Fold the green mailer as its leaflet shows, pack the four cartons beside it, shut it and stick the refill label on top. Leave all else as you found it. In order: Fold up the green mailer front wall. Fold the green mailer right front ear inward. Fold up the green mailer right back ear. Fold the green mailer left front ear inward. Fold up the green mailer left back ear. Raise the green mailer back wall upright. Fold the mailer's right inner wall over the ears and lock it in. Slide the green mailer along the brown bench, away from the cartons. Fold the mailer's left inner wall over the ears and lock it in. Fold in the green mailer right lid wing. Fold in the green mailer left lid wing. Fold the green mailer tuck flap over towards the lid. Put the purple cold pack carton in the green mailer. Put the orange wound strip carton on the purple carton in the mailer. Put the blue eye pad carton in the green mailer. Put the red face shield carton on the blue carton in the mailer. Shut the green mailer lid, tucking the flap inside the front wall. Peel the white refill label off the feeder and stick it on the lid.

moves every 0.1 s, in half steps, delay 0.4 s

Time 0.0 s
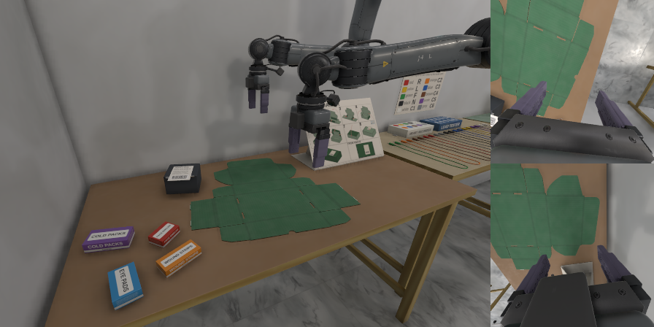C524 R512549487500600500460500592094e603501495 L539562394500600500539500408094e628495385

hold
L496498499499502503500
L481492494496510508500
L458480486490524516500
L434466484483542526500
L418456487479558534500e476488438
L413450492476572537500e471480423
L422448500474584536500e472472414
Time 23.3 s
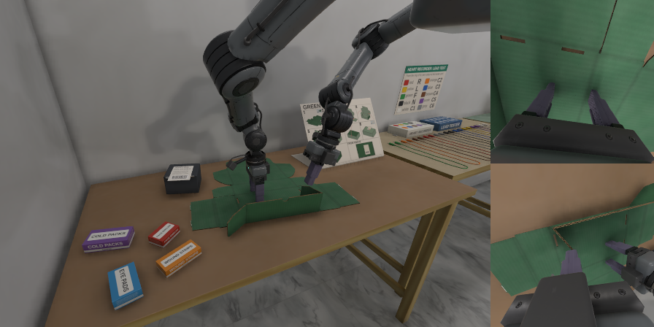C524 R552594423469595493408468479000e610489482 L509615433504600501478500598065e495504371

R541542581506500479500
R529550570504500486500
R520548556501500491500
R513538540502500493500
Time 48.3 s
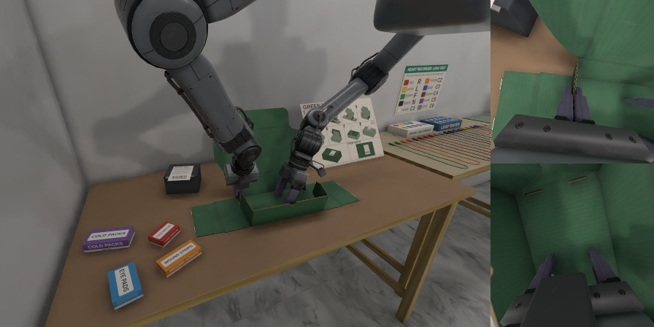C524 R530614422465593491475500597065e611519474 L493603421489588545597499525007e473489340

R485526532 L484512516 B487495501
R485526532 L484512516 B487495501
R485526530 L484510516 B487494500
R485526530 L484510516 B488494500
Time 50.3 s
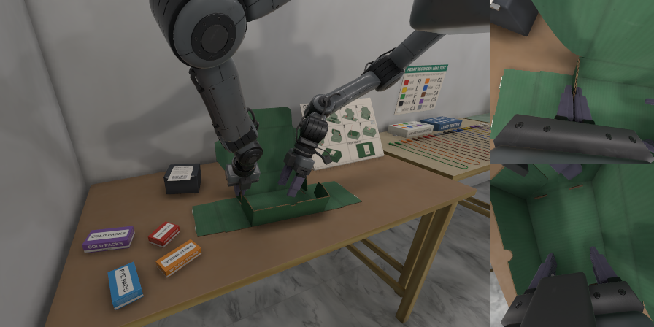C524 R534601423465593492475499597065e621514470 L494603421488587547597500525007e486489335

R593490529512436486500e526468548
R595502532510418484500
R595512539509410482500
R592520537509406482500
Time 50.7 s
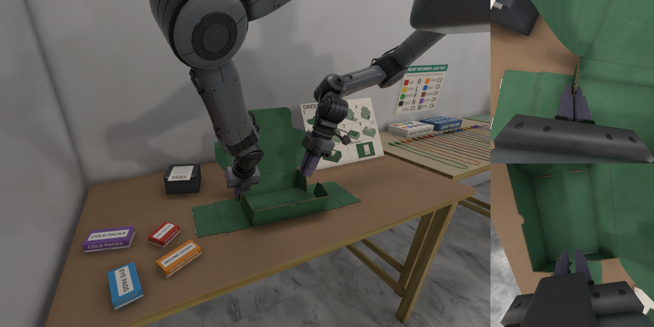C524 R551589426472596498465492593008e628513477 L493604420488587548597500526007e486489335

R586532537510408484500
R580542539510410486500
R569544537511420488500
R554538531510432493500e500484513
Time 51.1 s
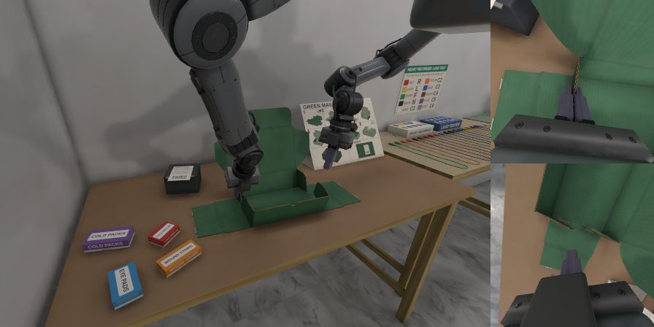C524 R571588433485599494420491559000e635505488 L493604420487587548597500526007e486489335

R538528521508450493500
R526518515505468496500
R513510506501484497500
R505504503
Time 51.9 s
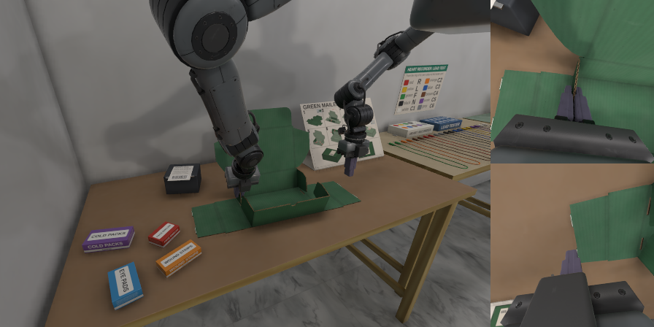C524 R595601445503600501405503469000e638499495 L493604420487587548597500526007e486489334

R498500501
hold
R498498501
hold
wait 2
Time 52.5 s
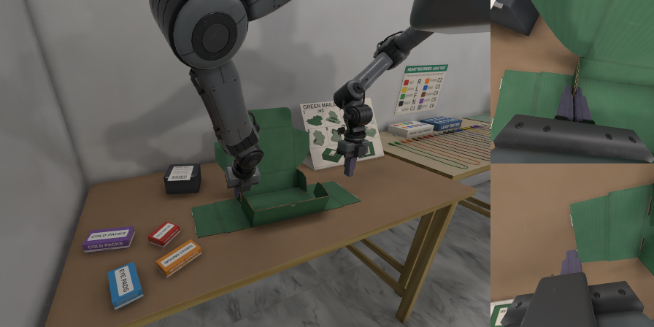C524 R594601445503600501405503469000e638499494 L493604420487587548597500526007e486489334

R504526499 L503510495504500501500
R508552498502502499500 L506516492508500504500
R511560494 L507520489508500504500
R508556498 L509522489507500502500
R504540501 L508522491509500501500
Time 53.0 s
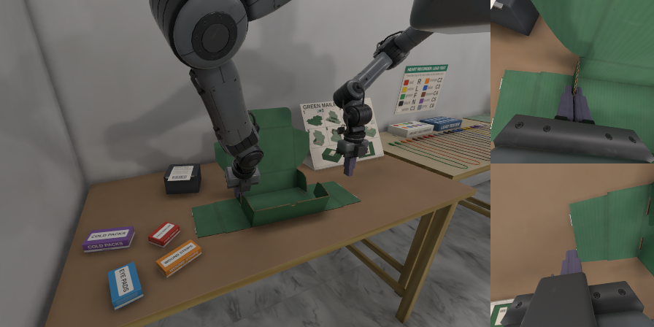C524 R594601445503600501405503469000e638499495 L493604420487587548597500526007e486489334

R500522500 L508520491507502502500
R496510499 L506516494
R491502497 L507516496503500501500
R488502495
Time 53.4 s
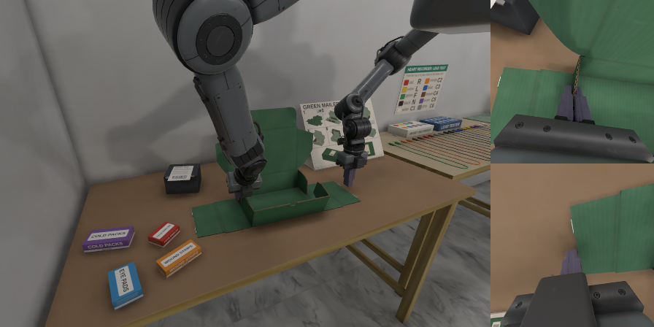C524 R595613444503600501405504470000e638504490 L494606418485582555597500526007e487491333

R486500494
R485492492
R483482493
R479466492495502512500
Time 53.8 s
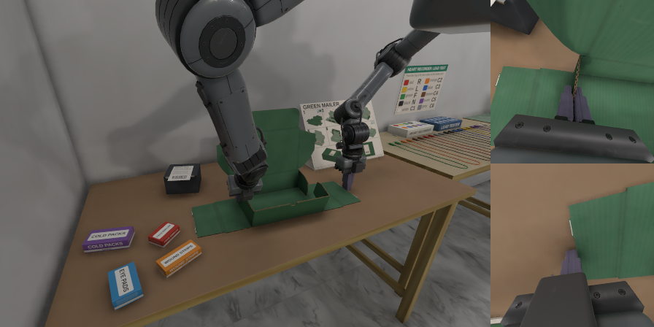C524 R595615444504600501405504469000e637505489 L494607418485581557597501526007e488492332

R474456492493502523500
R474458492490500533500
R472462490488500540500e571468536
R467466488485500545500e575472530
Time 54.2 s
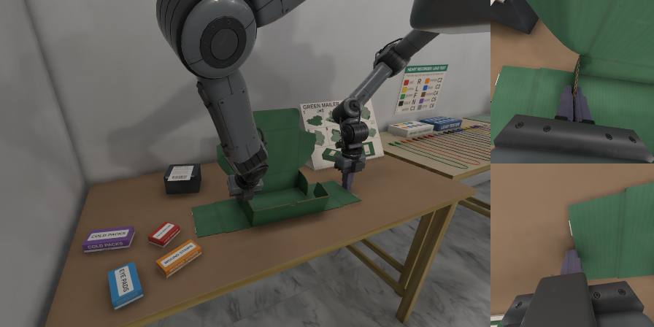C524 R595614444505600502405505469000e636505489 L494607418484581557597500526007e488492332

R467472488485500545500e571482519
R474482492491502530500
R486492494
hold
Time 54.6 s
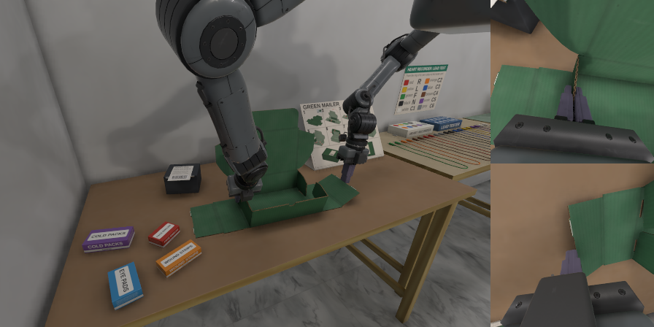C524 R591606443485599495406484470000e647500496 L494607417484581557596500527007e488492332

hold
R497518497496500508540
R499532496494500513540
R492530494494500519540
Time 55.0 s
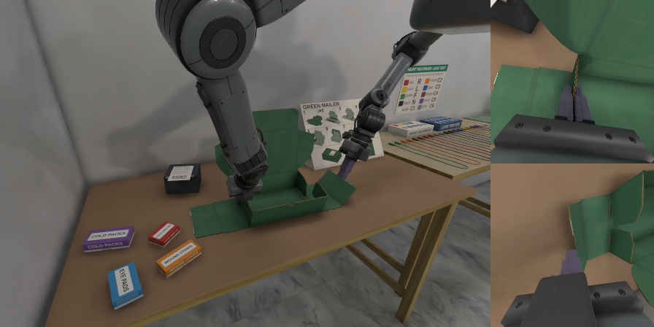C524 R587602442465593490411463472000e657497498 L494607417484581557596500527007e488492332

R486516494492500526540
R479496494490500533540
R465480488489500537540
R455476485490500533540
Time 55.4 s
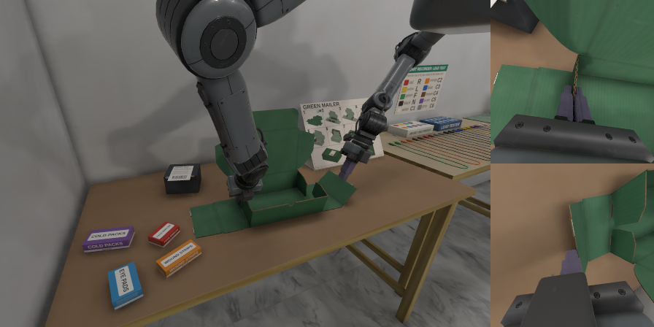C524 R587605442461591488413459472000e660498497 L494607417484581557596500527007e488492332

R453478484490500528526
R453488484492500528500e486522482 L510512499500504500500
R453500484493500525500 L508510499498504501500
R450504482497502516500 L506508500498504501500
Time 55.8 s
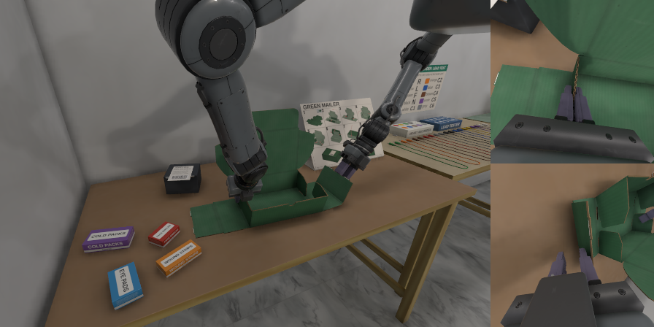C524 R581605440441579481425438476036e665501495 L494607417484581557596500527007e488492332

R452502482501502502500 L507506502
R455492485510506484500 L505504503496502499500
R463484489520512470500 L503502503
R470486491530516463500
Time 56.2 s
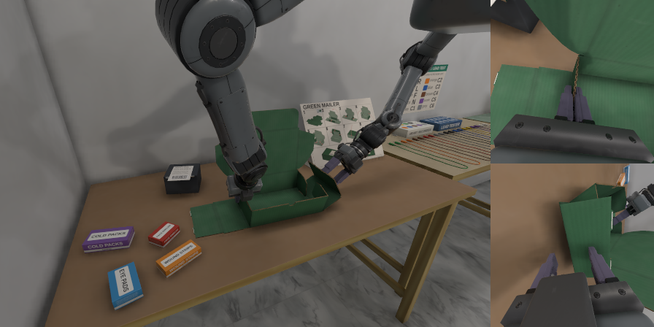C524 R571602437426563477440422480062e663506491 L494607417484581556596500527007e488492332

R477490493536518461500e429510483 L504502501498502501500
R479494494539516458500
R480496498536514461500
R490498501524508476500
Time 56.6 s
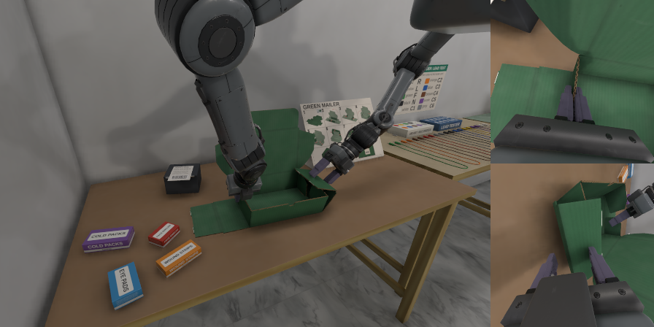C524 R561600433430570485433429479062e654508489 L494607418485582555596500526007e488491332

hold
R504502505
R503502503501500497500
hold
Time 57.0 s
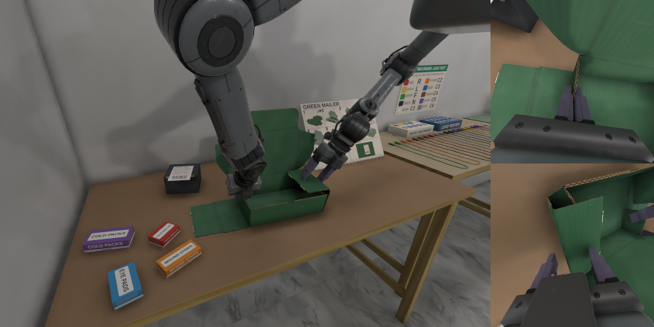C524 R555598432453587513414457473062e640513482 L494607418485583554597500526007e488491333

hold
hold
hold
R496500499505502490480
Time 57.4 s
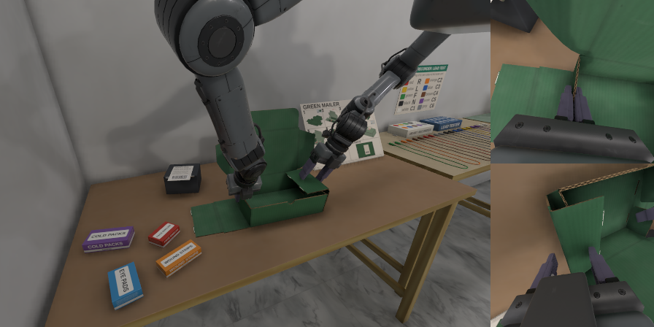C524 R555598432456588517412462472062e639515480 L494607418485583554597500526007e488491333

R489498497511504482500
R477500493515504476500
R469504495519504473500
R475514500525504473500
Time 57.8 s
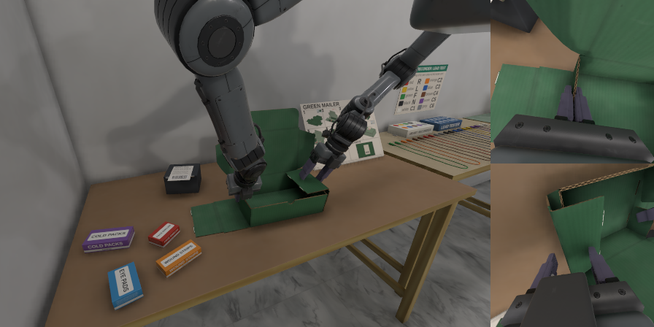C524 R555598432457589517412462472062e639515480 L494607418485583554597500526007e488491333

R485522505531504478500
R487526506529502486500
R492526509524502496500
R497528511521502501497
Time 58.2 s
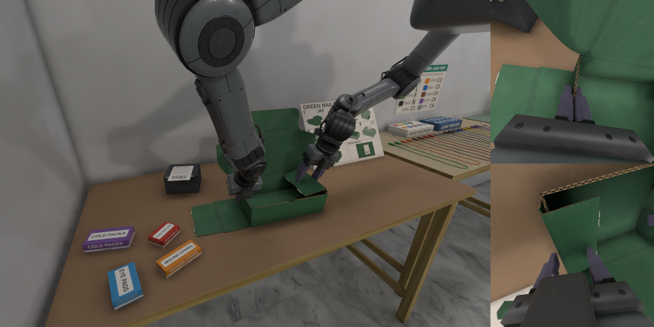C524 R550598431472592527406480471049e634523465 L494607418485583554597500526007e488491333

R497530511520500502500
R501526510513502500500
R502522508506502498500
R502520508503502497494
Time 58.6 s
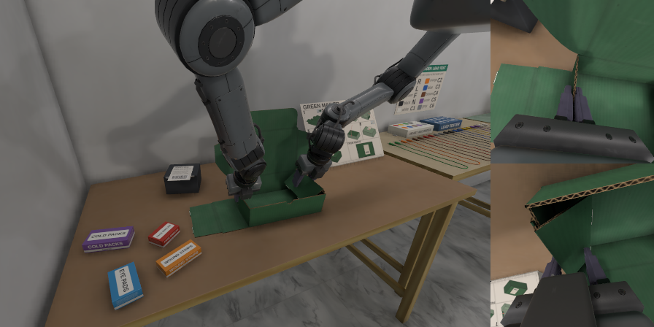C524 R549602432484587547404498471045e623523456 L493607418485583554596500527007e488491333

R502518506501502497500
hold
hold
hold
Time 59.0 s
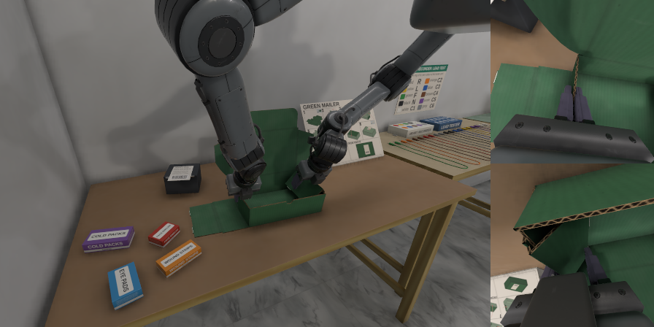C524 R548604433482582555405499470047e619521455 L493607418485583554596500527007e488491333

hold
hold
hold
hold
